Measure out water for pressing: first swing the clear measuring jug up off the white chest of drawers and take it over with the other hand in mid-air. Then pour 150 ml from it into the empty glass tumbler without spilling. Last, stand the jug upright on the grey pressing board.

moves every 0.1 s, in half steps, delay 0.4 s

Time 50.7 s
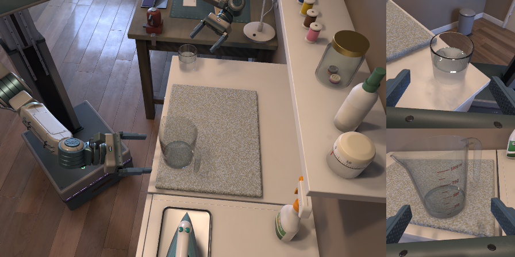C553 R473706384593530522522503403110e356695434 L514711522434544439432500573110e468667588

hold
hold
hold
hold
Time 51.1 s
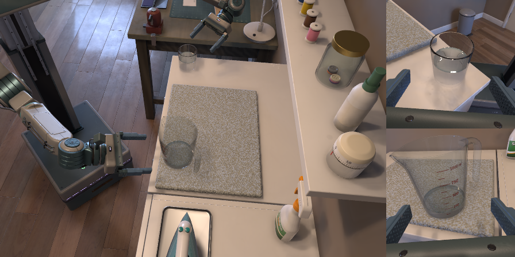C553 R473706384593530522522503403110e357695434 L514711522434544439432500573110e468667588

hold
hold
hold
hold
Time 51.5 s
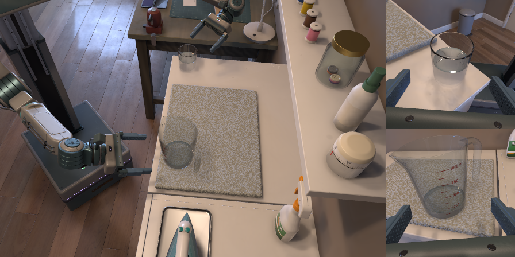C553 R473706384593530522522503403110e357695434 L514711522434544439432500573110e468667588

hold
hold
hold
hold
